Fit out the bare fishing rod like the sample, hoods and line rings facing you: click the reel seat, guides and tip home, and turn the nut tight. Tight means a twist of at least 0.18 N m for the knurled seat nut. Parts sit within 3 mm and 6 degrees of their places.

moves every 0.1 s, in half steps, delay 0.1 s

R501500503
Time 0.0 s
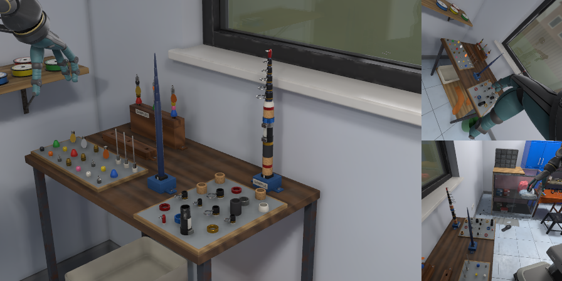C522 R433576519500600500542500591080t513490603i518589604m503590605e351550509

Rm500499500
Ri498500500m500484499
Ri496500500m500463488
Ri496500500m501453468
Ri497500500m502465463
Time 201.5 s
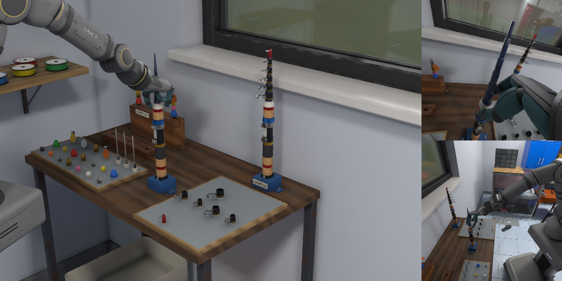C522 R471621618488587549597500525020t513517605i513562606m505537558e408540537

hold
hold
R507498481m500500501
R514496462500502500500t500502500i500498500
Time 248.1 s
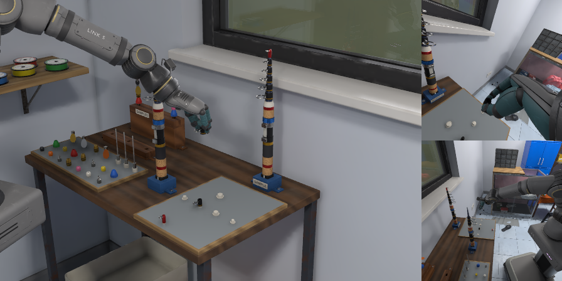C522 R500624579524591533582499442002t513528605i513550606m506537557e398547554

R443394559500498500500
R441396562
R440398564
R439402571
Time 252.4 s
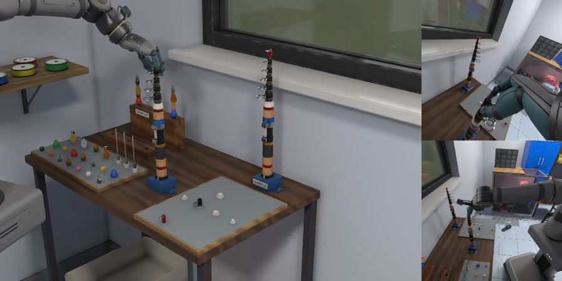C522 R470599618524591533581500442010t513524605i513556606m505537559e383549559

R483494481
R482494482m500500502
R490496489
R496498494
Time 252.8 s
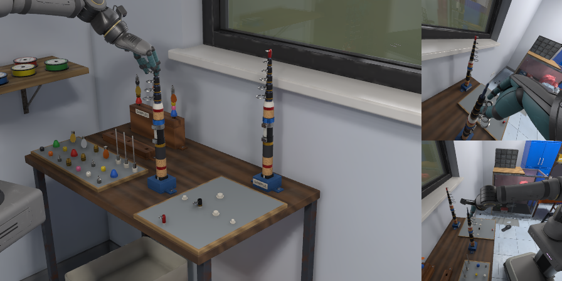C522 R467598616524591533581500442010t513524605i513555606m505537562e381547556

hold
hold
hold
R500484504493500501500
R497472510485500499500
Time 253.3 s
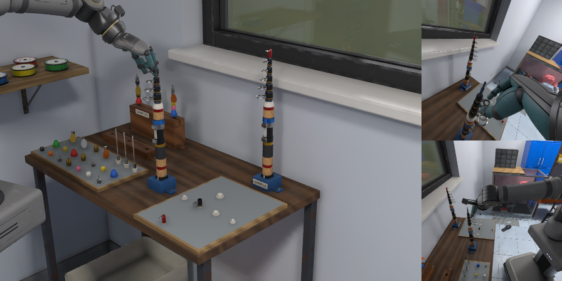C522 R466598615524591533581500442009t513524605i513555606m505537562e380546555

R495468520471502499500
R494476526462502500500
R495488529460504501500
R496498522466504501500
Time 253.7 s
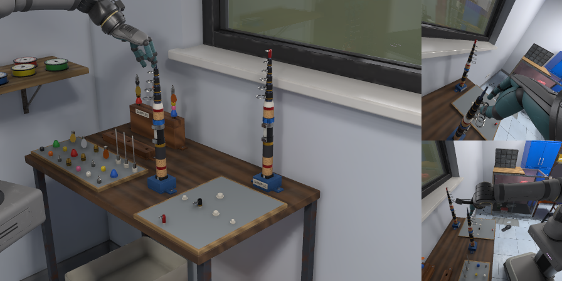C522 R466594617524594523581493442009t513524605i513555606m505537562e383551560

R499508515479502501500
R500514509488502501500
R503518504
R503520504
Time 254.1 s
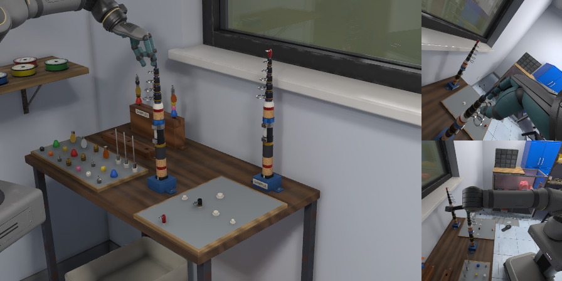C522 R465594620524597504580483442009t513524605i513555606m505537562e387558566

R504520502
R502520501
R502526501i500500499
R504530502
